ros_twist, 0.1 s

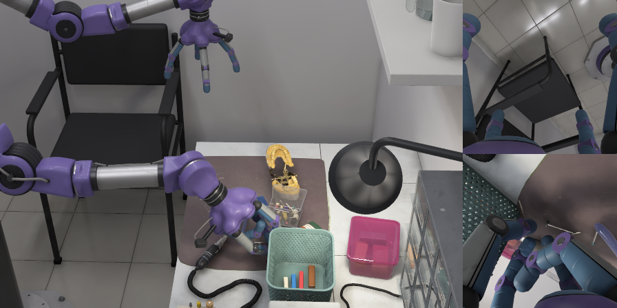R 801 -468 30, 62 -16 -76, 27 96 2, 17, tips 0 -20 179, -26 0 113, 0 17 179, -22 -1 179. L 736 258 130, 0 0 -100, 0 -100 0, 195, tips 0 110 179, 110 0 179, 0 -110 179, -110 0 179. Camera 533 -1718 1186, 12 81 -57, 99 -16 -2

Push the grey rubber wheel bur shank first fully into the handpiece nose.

right_twist: {linear: {x: 0.000, y: 0.000, z: 0.003}, angular: {x: 0.02, y: -0.01, z: -0.69}}
right_gripper: {position: 0.017}
right_thumb: {thumb_x: 0.000, thumb_y: 0.000, thumb_z: 0.000}
right_index: {index_x: 0.000, index_y: 0.000, index_z: 0.000}
right_middle: {middle_x: 0.000, middle_y: 0.000, middle_z: 0.000}
right_ring: {ring_x: 0.000, ring_y: 0.000, ring_z: 0.000}
left_twist: {linear: {x: 0.000, y: -0.001, z: 0.000}, angular: {x: 0.00, y: 0.00, z: 0.00}}
left_gripper: {position: 0.195}
left_thumb: {thumb_x: 0.000, thumb_y: 0.000, thumb_z: 0.000}
left_index: {index_x: 0.000, index_y: 0.000, index_z: 0.000}
left_middle: {middle_x: 0.000, middle_y: 0.000, middle_z: 0.000}
left_ring: {ring_x: 0.000, ring_y: 0.000, ring_z: 0.000}
